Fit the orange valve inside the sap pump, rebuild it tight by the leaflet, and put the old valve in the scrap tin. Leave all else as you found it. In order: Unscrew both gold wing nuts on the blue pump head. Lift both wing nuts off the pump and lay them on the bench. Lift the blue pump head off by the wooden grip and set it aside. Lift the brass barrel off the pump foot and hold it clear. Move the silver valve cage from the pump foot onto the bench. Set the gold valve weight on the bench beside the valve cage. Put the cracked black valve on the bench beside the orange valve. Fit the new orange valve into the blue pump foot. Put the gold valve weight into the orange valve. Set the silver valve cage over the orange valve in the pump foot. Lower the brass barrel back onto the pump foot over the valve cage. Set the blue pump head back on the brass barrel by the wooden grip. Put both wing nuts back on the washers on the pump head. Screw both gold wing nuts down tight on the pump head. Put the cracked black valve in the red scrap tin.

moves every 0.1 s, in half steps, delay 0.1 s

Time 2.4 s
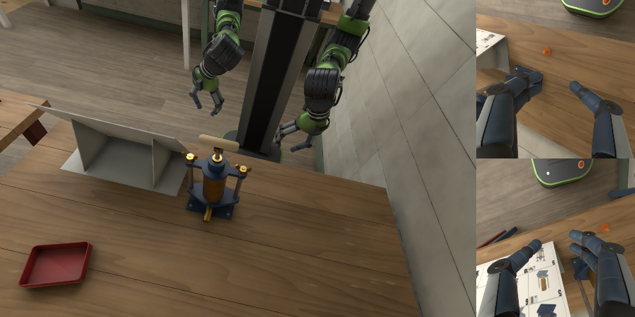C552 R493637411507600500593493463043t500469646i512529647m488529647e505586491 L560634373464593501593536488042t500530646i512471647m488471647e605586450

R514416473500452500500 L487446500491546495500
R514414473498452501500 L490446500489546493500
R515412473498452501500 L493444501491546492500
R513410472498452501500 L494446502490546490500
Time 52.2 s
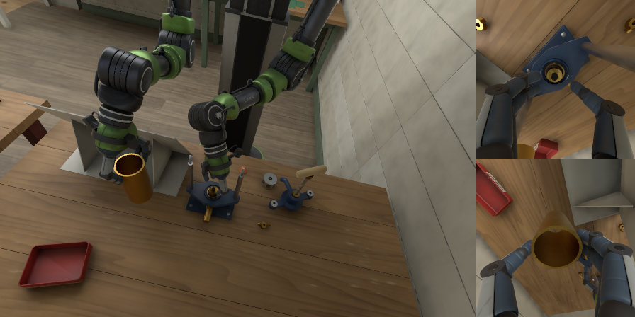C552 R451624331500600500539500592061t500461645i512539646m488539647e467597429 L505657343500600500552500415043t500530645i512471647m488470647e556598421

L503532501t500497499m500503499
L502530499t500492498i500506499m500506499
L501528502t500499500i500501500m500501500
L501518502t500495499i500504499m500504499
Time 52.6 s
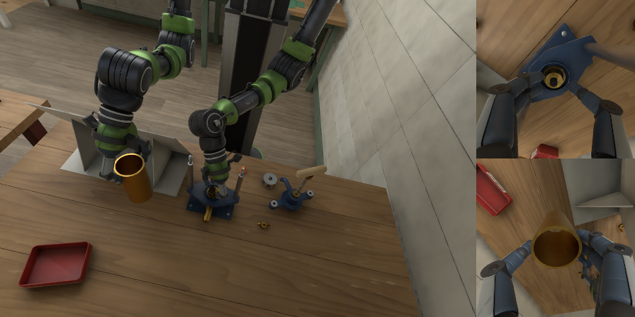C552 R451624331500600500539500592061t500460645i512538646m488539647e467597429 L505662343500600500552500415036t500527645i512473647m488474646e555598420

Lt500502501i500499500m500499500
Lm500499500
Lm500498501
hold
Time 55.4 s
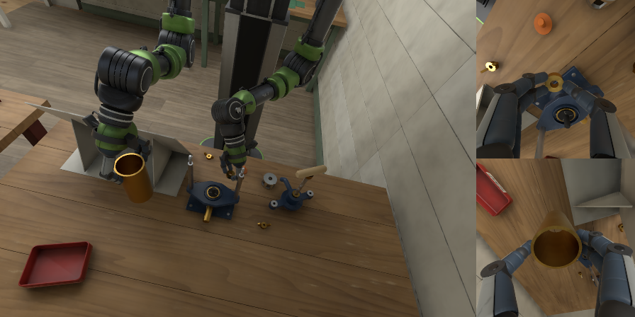C552 R451624331500600500539500592061t500460645i512538646m488539647e467597429 L521666360499600500552500415021t500519645i512480646m488482646e572604437

L602532466
L580538473499500498500
L555548482
L530550491
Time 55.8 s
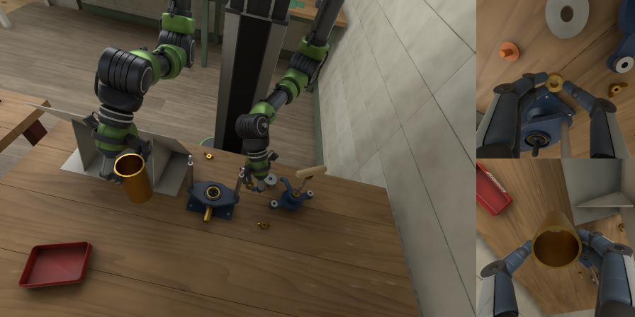C552 R451624331500600500539500592061t500460645i512538646m488539647e467597429 L538672354499600501552501415021t500519645i512480646m488482646e577604441

L512544497
L503530501
L501518502
hold
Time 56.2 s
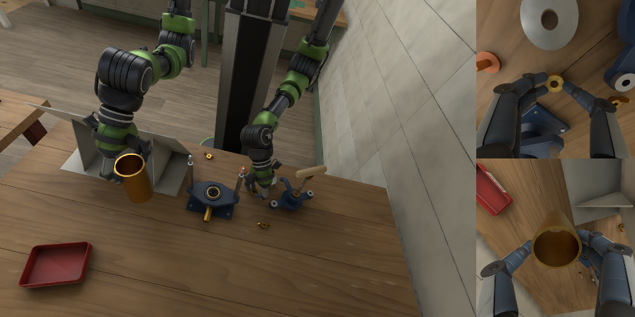C552 R451624331500600500539500592061t500460645i512538646m488539647e467597429 L542681353500600501552500415021t500519645i512480646m488482646e576604440

L501502502
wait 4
Lt500497499i500503499m500503499
Lt500501500i500501500m500501500
L501496502t500502500i500498500m500498500
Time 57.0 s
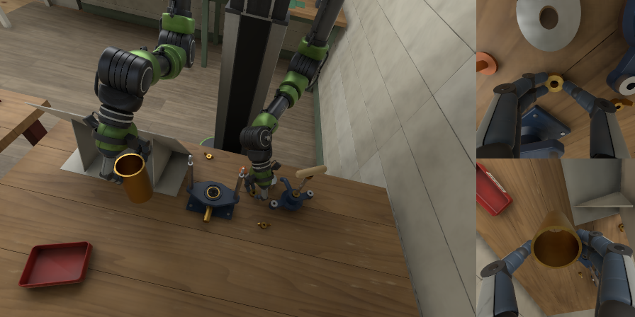C552 R451624331500600500539500592061t500460645i512538646m488539647e467597429 L542682353500600500552500415021t500519645i512480646m488482646e576604440

L499490503t500502500i500497500m500497500
L493472504t500503500i500496500m500495500
L480452510t500505500i500495500m500494500
L448446519t500505500m500495500
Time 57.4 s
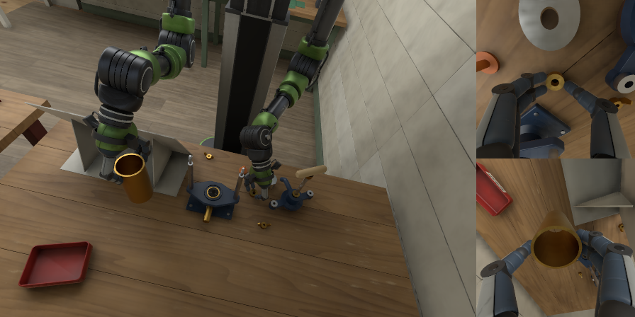C552 R451624331500600500539500592061t500460645i512538646m488539647e467597429 L542680353500600500552500415026t500522645i512478646m488479646e576604440

L420452530m500496500
L397458535
L389456535
L392446524
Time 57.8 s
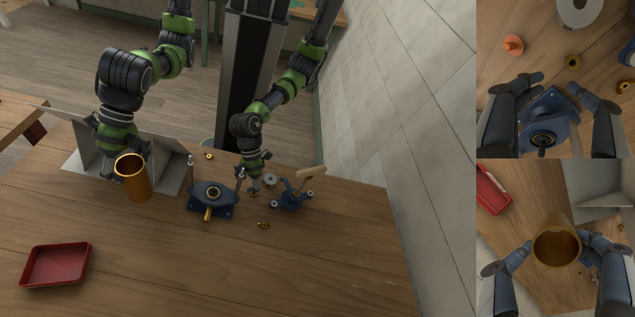C552 R451624331500600500539500592061t500460645i512538646m488539647e467597429 L530672357500600500552500415036t500527645i512474646m488474646e574604439

L399432510t500501500
L411422488
L427420468
L449434447
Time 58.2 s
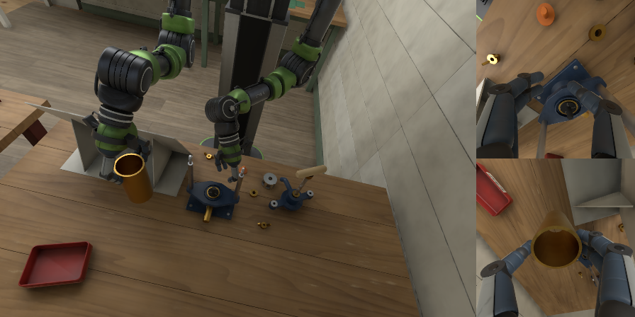C552 R451624331500600500539500592061t500460645i512538646m488539647e467597429 L512662359500600500552499415037t500527645i512474646m488474646e566603433

L469456432
L484476430
L495490437
L499496458
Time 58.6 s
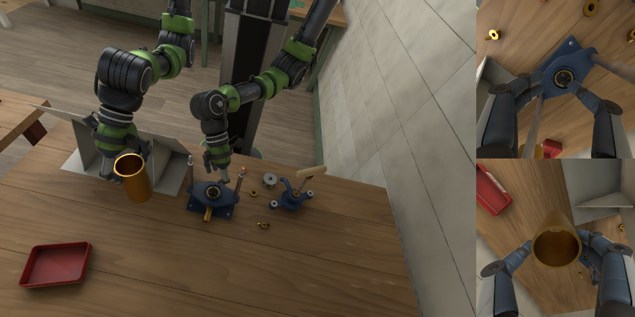C552 R451624331500600500539500592061t500460645i512538646m488539647e467597429 L505653347500600501552500415037t500528645i512474646m488474646e557598422

L502498477
hold
L502498499
hold
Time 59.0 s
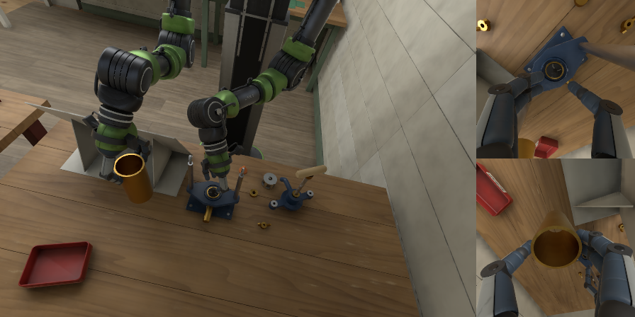C552 R451624331500600500539500592061t500460645i512538646m488539647e467597429 L505653343500600501552500415037t500528645i512474646m488474646e555598420

hold
hold
L501514502t500493500i500504500m500505500
L501530502t500491500
L502544503t500496500
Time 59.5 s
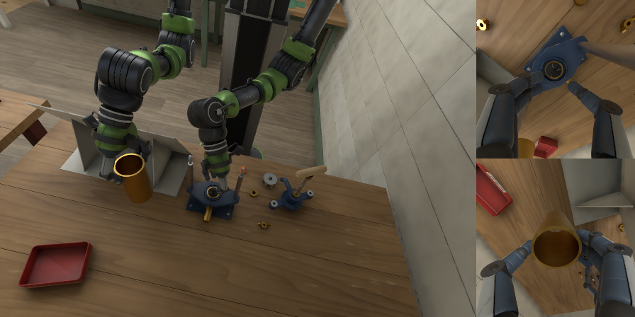C552 R451624331500600500539500592061t500460645i512538646m488539647e467597429 L505654342500600500552500415033t500525645i512475646m488475646e555598420

L502546503t500496500i500504500m500505500
L502542503i500504500m500505500
L501536502
L501524502i500500501m500501500
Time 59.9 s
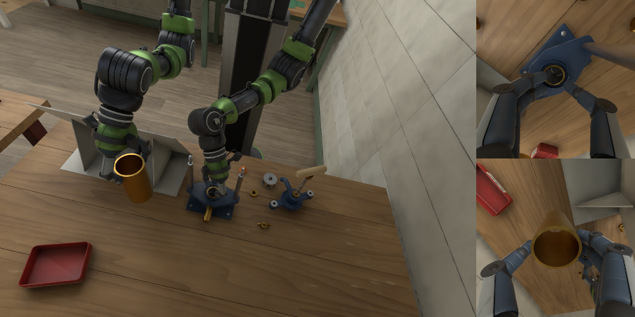C552 R451624331500600500539500592061t500460645i512538646m488539647e467597429 L505661342500600500552500415023t500520645i512479646m488480647e555598420

Lt500496499i500502500m500503499
L502502503t500499500i500501500m500501500
Lt500497499i500503499m500503499
Lt500500501i500501500m500500501
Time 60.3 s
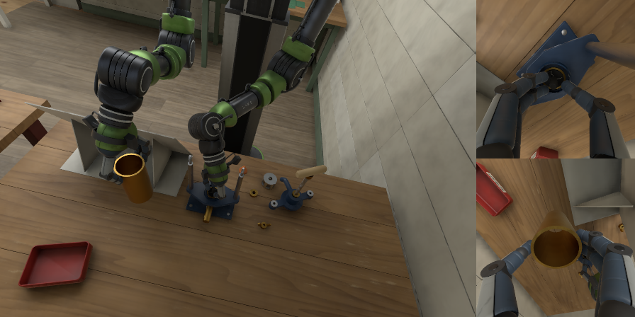C552 R451624331500600500539500592061t500460645i512538646m488539647e467597429 L505664342500600500552500415018t500517645i512481646m488483646e555597420

Lt500501501m500499501
Lt500497501i500504501m500504501
Lt500496500i500504500m500505500
Lt500495500i500505500m500506500
Lt500495500i500506500m500506500
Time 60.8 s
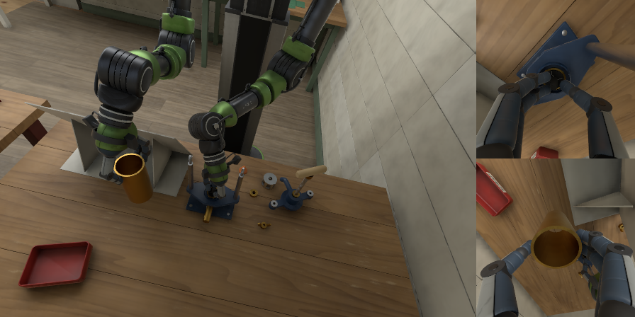C552 R451624331500600500539500592061t500460645i512538646m488539647e467597429 L505664342500600500552500415010t500514645i512485647m488487647e555597420

Lt500495500m500506500
Lt500495500i500505500m500506500
Lt500495500i500506500m500506500
Lt500498499i500503499m500502499
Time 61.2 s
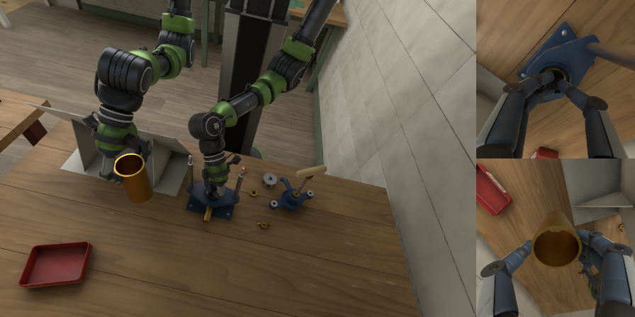C552 R451624331500600500539500592061t500460645i512538646m488539647e467597429 L505664342500600500552500415002t500510646i512489647m488492647e555597420

Lt500497498i500503498m500502498
Lm500501498
L501486502
L500462504
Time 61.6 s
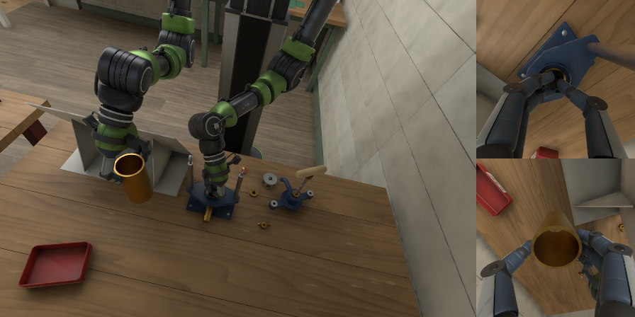C552 R451624331500600500539500592061t500460645i512538646m488539647e467597429 L505664342500600500552500415001t500509645i512489647m488493646e555597420

L502448525
L503450560
L509472592500504500500
L516498611501510502500
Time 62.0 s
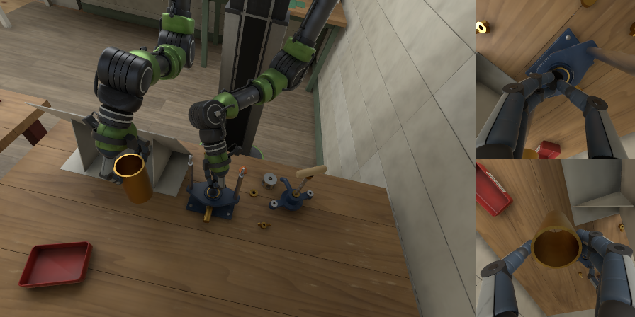C552 R451624331500600500539500592061t500460645i512538646m488539647e467597429 L505657348500600500552500415001t500509645i512489647m488493646e557599423

L524522615503516501500
L532538613506522501500
L535548606506526501500
L536550601506528501500
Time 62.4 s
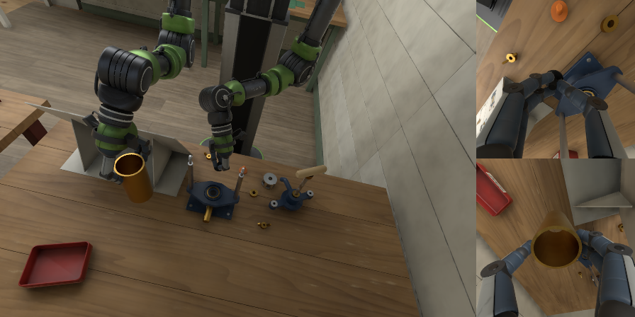C552 R451624331500600500539500592061t500460645i512538646m488539647e467597429 L509662369499600502541502409001t500509645i512489647m488493646e570603438

L532550591504526502500
L528552577504524502500
L519554556504516502500
L513556535503510501500
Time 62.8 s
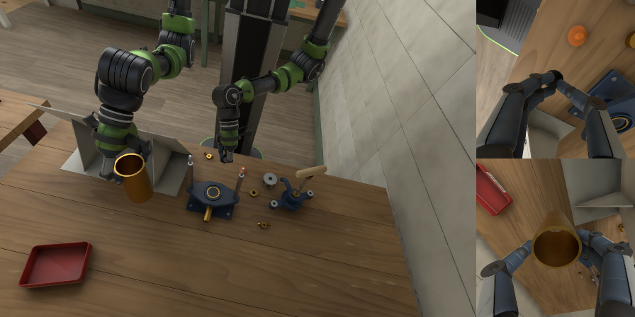C552 R451624331500600500539500592061t500460645i512538646m488539647e467597429 L514671383499600504528504404001t500509645i512489647m488493646e580604446

L506550517
L504542507
L502528503
L501516502
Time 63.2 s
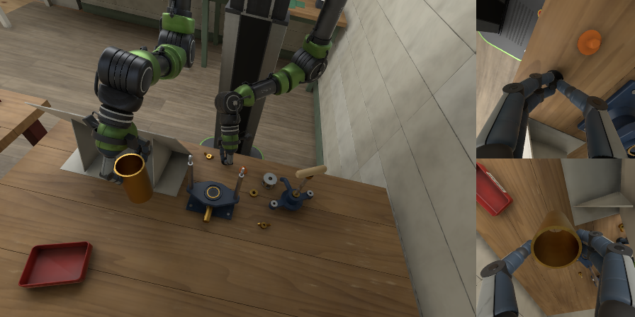C552 R451624331500600500539500592061t500460645i512538646m488539647e467597429 L515678385499600505526505404001t500509645i512489647m488493646e581604446

Li500504499m500501500
L501502502
hold
L501500502
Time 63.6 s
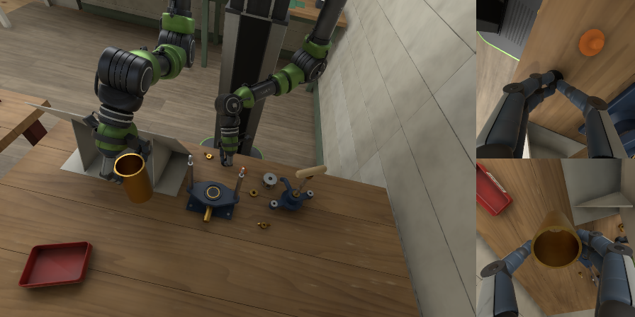C552 R451624331500600500539500592061t500460645i512538646m488539647e467597429 L515680385499600505526505404001t500509645i512489647m488493647e581604446

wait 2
L501500502t500499500i500502499m500501500
L502502503t500499500i500501500m500501500
L501504502t500502500i500498500m500498500
L501504502t500503500i500497500m500497500
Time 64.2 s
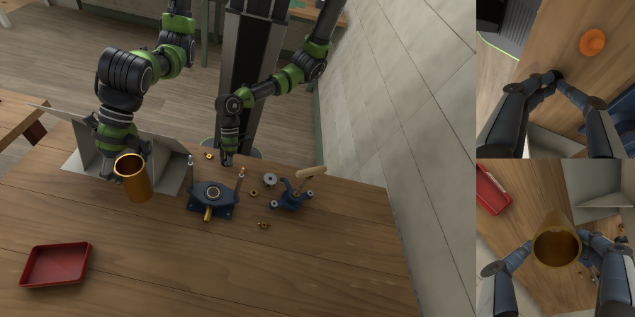C552 R451624331500600500539500592061t500460645i512538646m488539647e467597429 L515680385499600505527505404001t500510645i512489647m488493647e581604446

L501504502t500504500i500495500m500495500
L501504502t500508500i500492500m500489500
hold
L501496502t500507500i500497500m500493500
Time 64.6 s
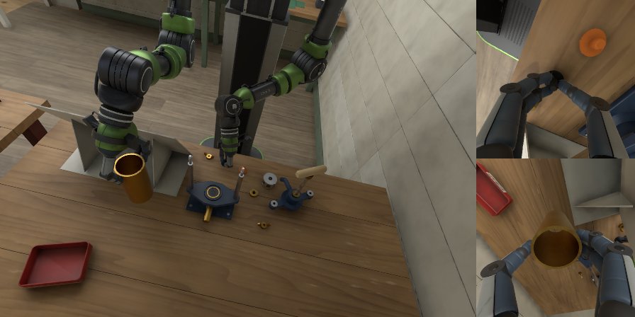C552 R451624331500600500539500592061t500460645i512538646m488539647e467597429 L515681385499600505527505404010t500513645i512485647m488488647e580604446

L501472502t500503500
L506448501t500501500
L518440495498498501500
L537448488497496499500
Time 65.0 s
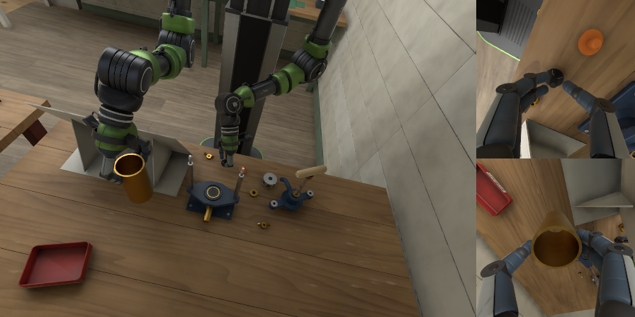C552 R451624331500600500539500592061t500460645i512538646m488539647e467597429 L515677385499600505526505404021t500520645i512482647m488482647e581604446

L560462478494492499500
L577474472494492499500
L580484470494492499500
L571488474494492499500
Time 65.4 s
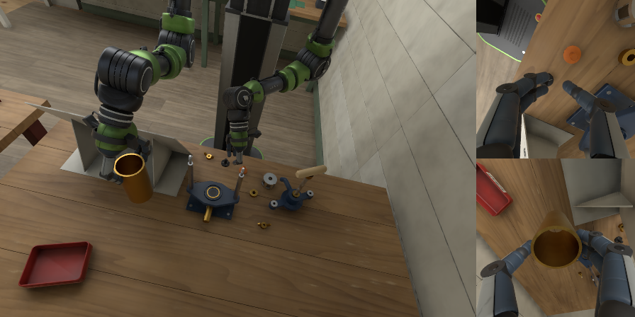C552 R451624331500600500539500592061t500460645i512538646m488539647e467597429 L523670381499600503530503405021t500519645i512482647m488482647e586604450

L549492483
L526496493
L511498498
L503498501499500498500
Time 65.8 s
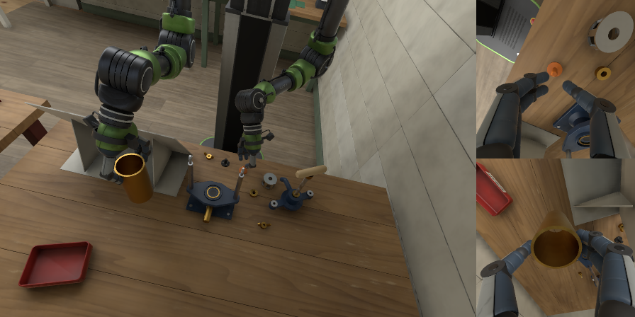C552 R451624331500600500539500592061t500460645i512538646m488539647e467597429 L533668377499600500533501406021t500519645i512482647m488482647e589603454

hold
hold
L501500502
hold
hold
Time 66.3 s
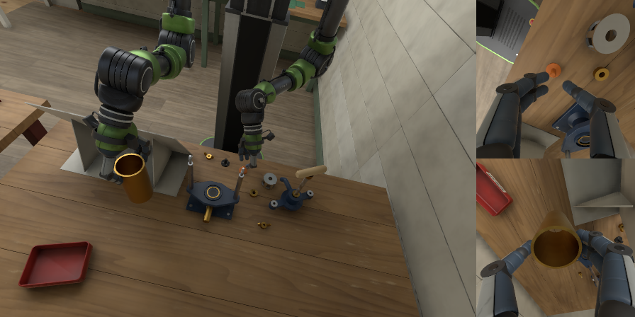C552 R451624331500600500539500592061t500460645i512538646m488539647e467597429 L533668377500600500533500406021t500519645i512482647m488482647e589603454

hold
L499516506t500499500i500501500m500501500
L497534507
L497546507
L499546503
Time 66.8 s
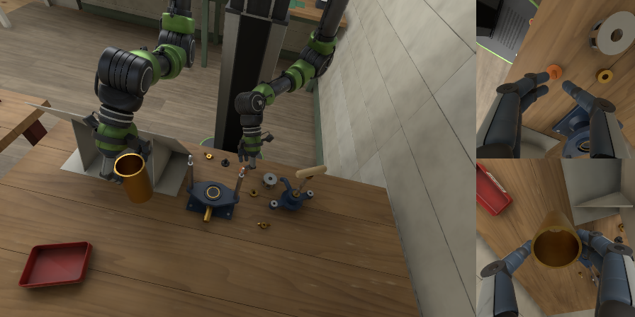C552 R451624331500600500539500592061t500460645i512538646m488539647e467597429 L533672378500600500533500406019t500519645i512482647m488482647e588603454

L501540502
L501534502
hold
hold
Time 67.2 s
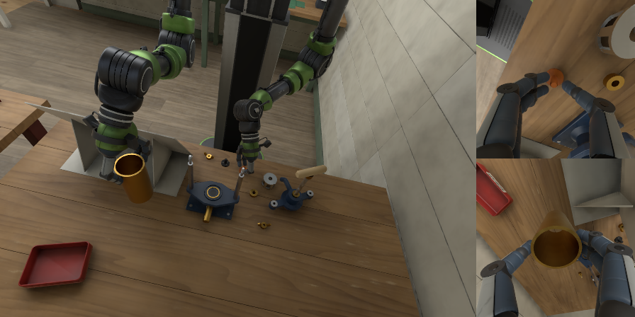C552 R451624331500600500539500592061t500460645i512538646m488539647e467597429 L532679378500600500533500406019t500519645i512483647m488482647e587603453

hold
L501500502
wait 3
Lt500496500i500505500m500504500
Lm500505500
Lt500496500i500506500m500505500
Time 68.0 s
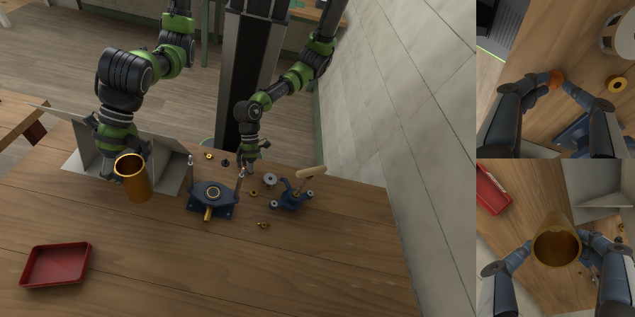C552 R451624331500600500539500592061t500460645i512538646m488539647e467597429 L533680378500600500533500406018t500518645i512483647m488483647e587603453

Lt500496500i500506500m500505500
Lt500496500i500506500m500505500
Lt500496500i500506500m500505500
Lt500495500i500506499m500505500
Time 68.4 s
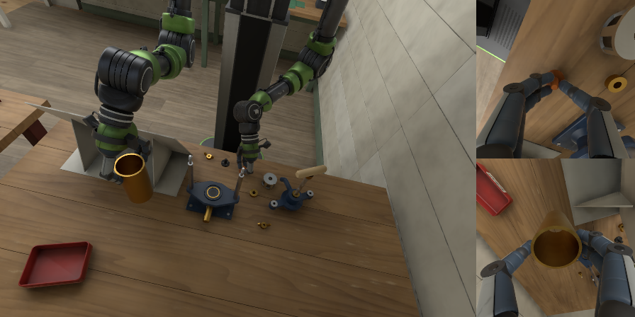C552 R451624331500600500539500592061t500460645i512538646m488539647e467597429 L532680378500600500533500406006t500513645i512490647m488489647e587603453

Lt500501500i500501499m500505500
Lt500498499i500503498m500502499
Lt500497498i500504498
L501496502i500505499m500501499
